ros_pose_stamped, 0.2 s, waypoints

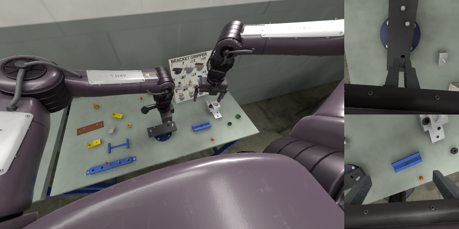R 431 -298 235, 0 0 -100, -33 -94 0, 110. L 430 -75 134, 0 0 -100, 100 -1 0, 8. Base. Camera 122 -17 678, 52 -16 -84, -30 -96 0
right_pose: {position: {x: 0.4309, y: -0.2975, z: 0.2346}, orientation: {x: 0.986, y: -0.169, z: 0.002, w: 0.001}}
right_gripper: {position: 0.1100}
left_pose: {position: {x: 0.4303, y: -0.0752, z: 0.1345}, orientation: {x: 0.709, y: 0.705, z: 0.000, w: 0.001}}
left_gripper: {position: 0.0084}
base: {forward: 0.0000, left: 0.0000, turn_left: 0.000}

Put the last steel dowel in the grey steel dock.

right_pose: {position: {x: 0.4308, y: -0.3003, z: 0.2337}, orientation: {x: 0.986, y: -0.169, z: 0.002, w: -0.001}}
left_pose: {position: {x: 0.4301, y: -0.0778, z: 0.1343}, orientation: {x: 0.710, y: 0.705, z: 0.001, w: -0.001}}
left_gripper: {position: 0.0000}
base: {forward: 0.0039, left: -0.0118, turn_left: -0.014}
